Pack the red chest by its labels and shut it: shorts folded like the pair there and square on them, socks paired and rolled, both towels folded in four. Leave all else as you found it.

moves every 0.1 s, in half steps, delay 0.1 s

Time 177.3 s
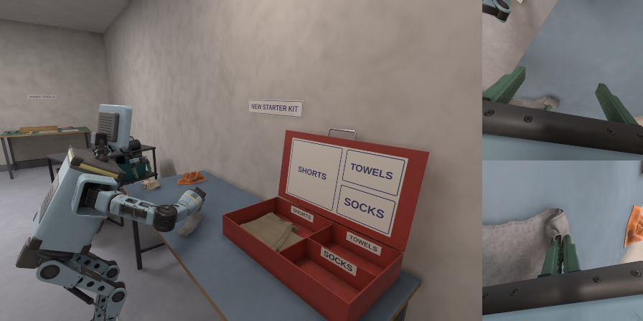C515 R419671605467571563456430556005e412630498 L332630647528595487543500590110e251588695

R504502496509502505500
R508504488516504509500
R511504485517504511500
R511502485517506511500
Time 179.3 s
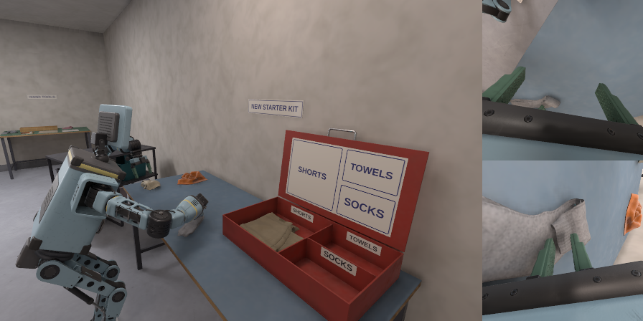C515 R426672592471568567463427557025e409630487 L332630647528595487543500590110e251588695

R499482501473502486500
R499482501473502486505
R500482500471502484500
R501482499471502484505
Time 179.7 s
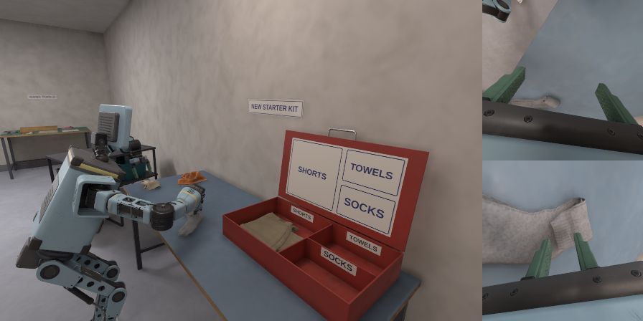C515 R426668592480583552457445572035e411624491 L332630647528595487543500590110e251588695

R499482499473502486500
R496482502473502486505
R488486510474502487500e510468545
R477490519478502488505
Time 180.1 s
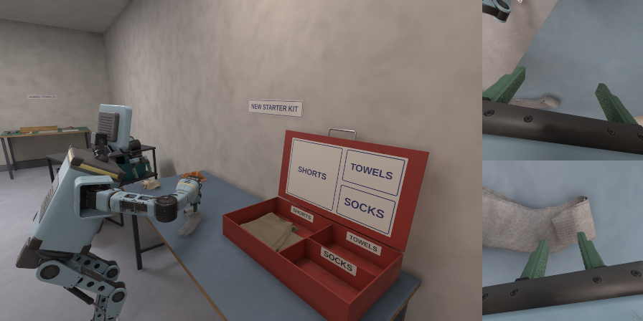C515 R425664593491594534453466582045e414618498 L332630647528595487543500590110e251588695

R470494524480502489500
R468496522480502489505
R468494522480502489500
R467494524480502489505
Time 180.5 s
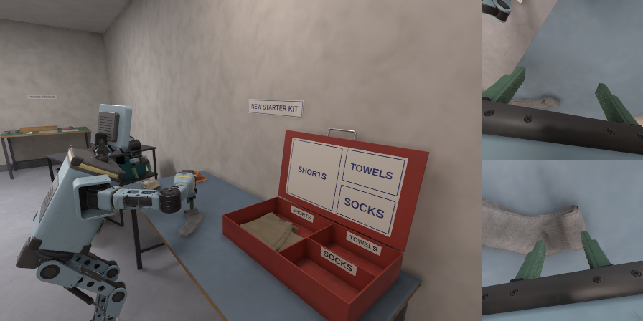C515 R419663598500598519453483586055e415613510 L332630647528595487543500590110e251588695

R468492525480502489500
R471494522481502488500
R482496513488500492500
R494498503496500499500
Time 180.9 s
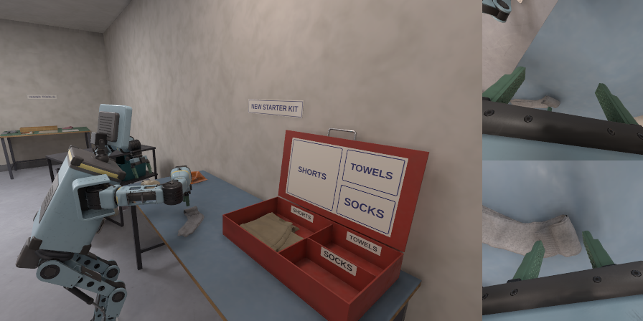C515 R412661603508600505453500588060e415609523 L332630647528595487543500590110e251588695

R501500499
hold
hold
hold
R499504504500484500497
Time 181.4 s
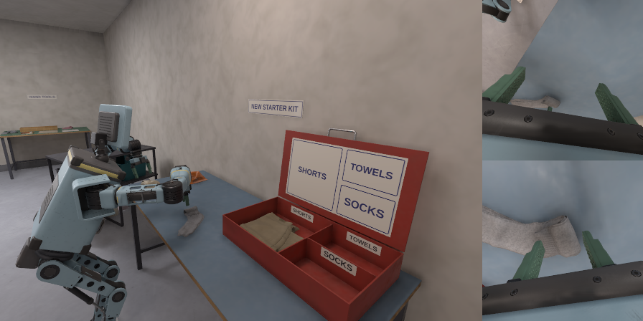C515 R412661603508600504453500588060e414609525 L332630647528595487543500590110e251588695

R500506508499468501500
R500506508499462501500
R500504508499462501495e499496507
R499504510497464500500
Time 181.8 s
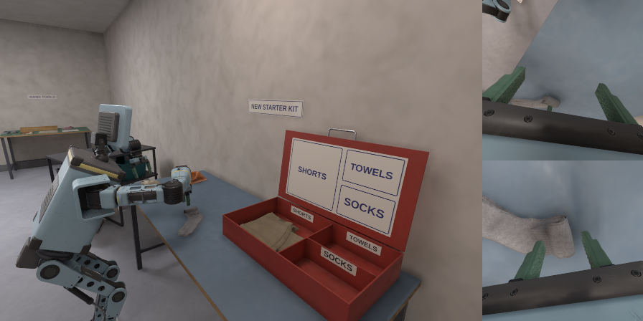C515 R412662604506600504437501578057e414610526 L332630647528595487543500590110e251588695

R499504510497464500500
R500506508497464500500
R502504507499464501495
R500504508499462501500
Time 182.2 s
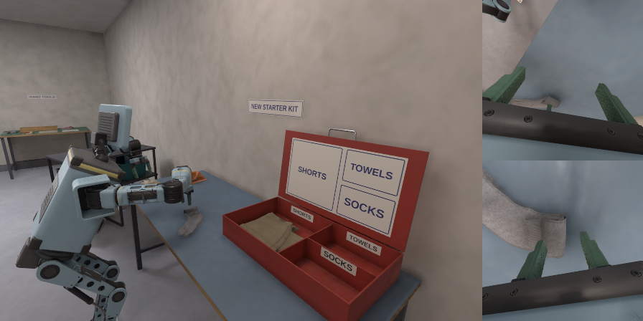C515 R412663606505600504418502557052e414610528 L332630647528595487543500590110e251588695

R500506508499462499500
R500506508499464499500
R500504508499464501495e499496507
R502504510499464501500
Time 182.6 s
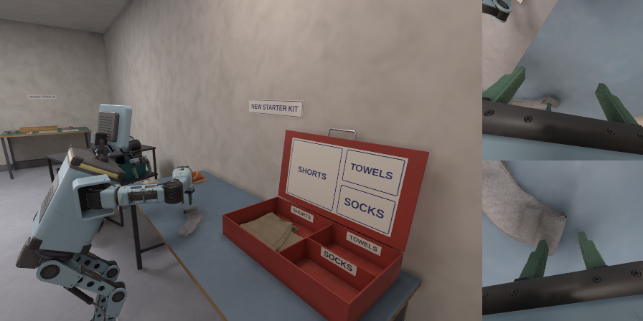C515 R412664608504600504405502532047e414611530 L332630647528595487543500590110e251588695

R500504508497464500500
R499506510497462500500
R499506510497462500495
R500504508499464501500
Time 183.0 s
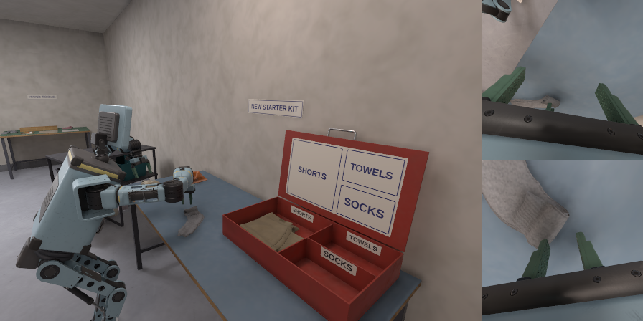C515 R412666610502600503400502503042e413611532 L332630647528595487543500590110e251588695

R500504508499464501500
R500504508499464499500
R500504508499464499495e496496513
R500506508497464500500
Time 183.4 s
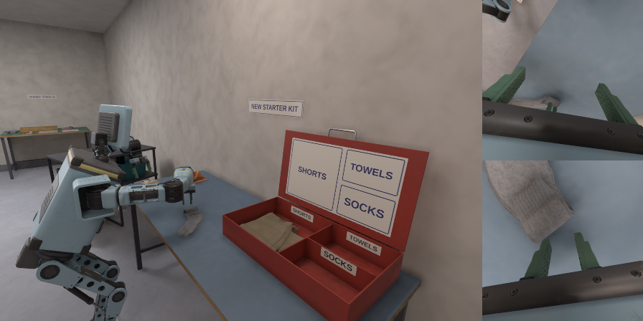C515 R412666612501600502402501479037e412612535 L332630647528595487543500590110e251588695

R500506508499464501500
R500508508499464501500
R500506508497466500500
R502510504499478499500
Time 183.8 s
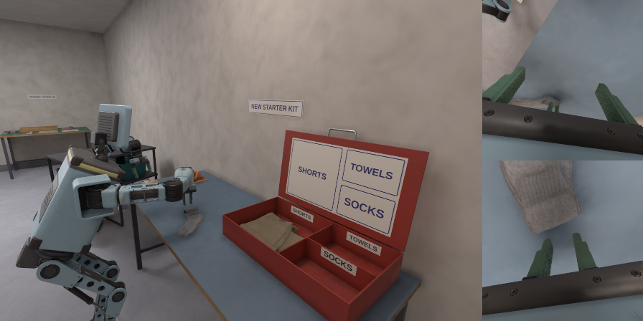C515 R412668614500600501414500449032e412612537 L332630647528595487543500590110e251587695

R501516501500492500497
R501520499500500500497
R501520499
R500520497
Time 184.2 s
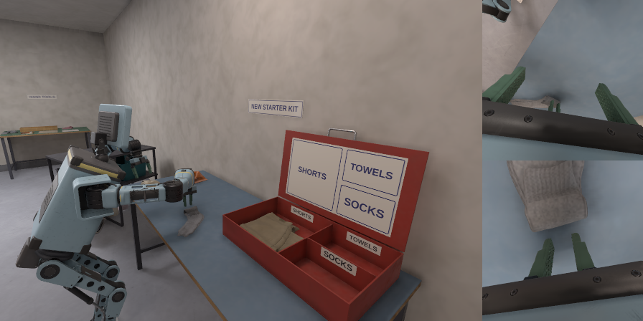C515 R412671615500600500419500441029e411614538 L332630647528595487543500590110e251587695

R501518499
R504510496
R507500490
R508496488e504490490
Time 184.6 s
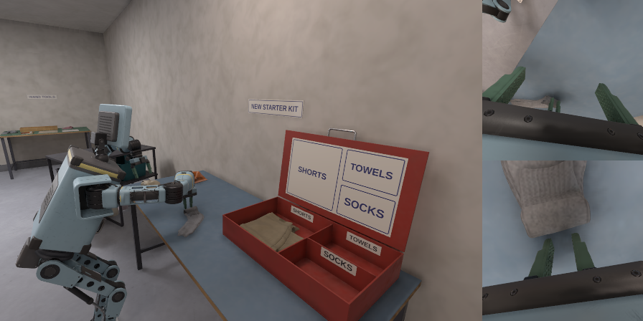C515 R413675614500600500419500441029e411615538 L332630647528595487543500590110e251587695

R508496488
R508496488
R508498488
R509498490
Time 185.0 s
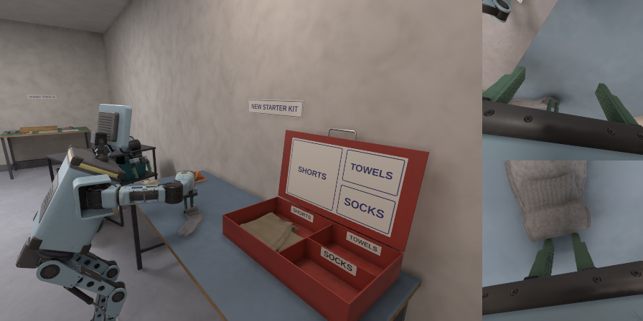C515 R414674611500600500419500441029e412614535 L332630647528595487543500590110e251587695

R508498488
R508498488
R509498487500502500500
R509500487500504500500
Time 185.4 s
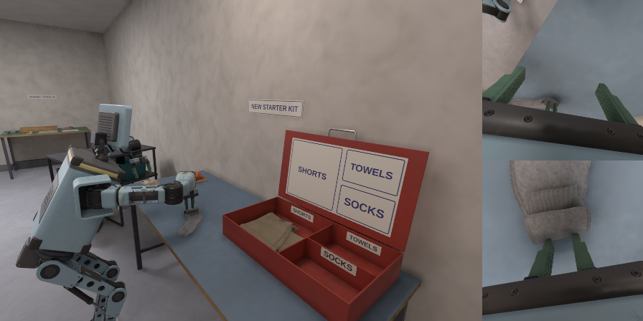C515 R416673609500600500419500441029e413614533 L332630647528595487543500590110e251587695

R509500487500504500500
R509500487500504500500
R509500487500504500500
R509500487500504500500
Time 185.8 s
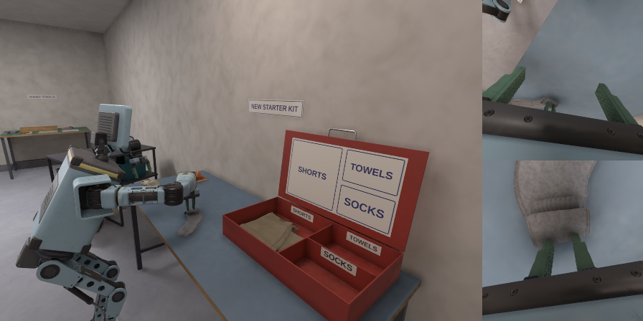C515 R418673606500600500417500444029e413614530 L332630647528595487543500590110e251587695

R509500487500504500500
R508500488500504500500
R508500488
R507500493500502500500
